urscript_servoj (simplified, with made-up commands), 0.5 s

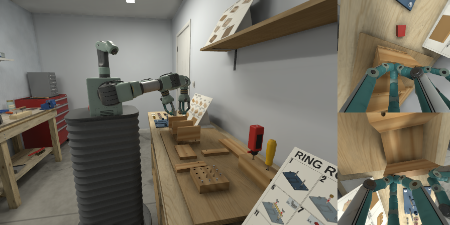R joints 100 -5 -103 52 -107 104 70, 585 56 170, -1 -1 -100, -67 74 0, 0, tips 0 -9 147, 7 3 147, -6 2 147. L joints 91 27 -86 116 -141 111 95, 492 72 170, 31 -4 -95, 71 67 20, 0, tips 0 8 147, 6 -3 148, -6 -3 147. Torso joints 404. Base. Camera 32 -1079 462, 34 91 -22, 94 -35 -1
right: servoj([1.7398, -0.0882, -1.7911, 0.9017, -1.8634, 1.8157, 1.2241])
right: rq_move(255)
right: set_thumb([0.000, -0.009, 0.147])
right: set_index([0.007, 0.003, 0.147])
right: set_middle([-0.006, 0.002, 0.147])
left: servoj([1.5928, 0.4751, -1.5005, 2.0333, -2.4686, 1.9328, 1.6528])
left: rq_move(255)
left: set_thumb([0.000, 0.008, 0.147])
left: set_index([0.006, -0.003, 0.148])
left: set_middle([-0.006, -0.003, 0.147])
set_torso([0.404])
set_base([0.000, 0.000, 0.0000])

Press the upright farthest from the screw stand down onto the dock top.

right: servoj([1.7301, -0.1049, -1.7899, 0.8738, -1.8668, 1.8032, 1.2263])
right: set_thumb([0.000, -0.005, 0.145])
right: set_index([0.003, 0.000, 0.144])
right: set_middle([-0.002, -0.001, 0.144])
left: set_thumb([0.000, 0.003, 0.144])
left: set_index([0.000, 0.001, 0.144])
left: set_middle([0.000, 0.000, 0.144])
set_base([0.000, 0.000, -0.0002])
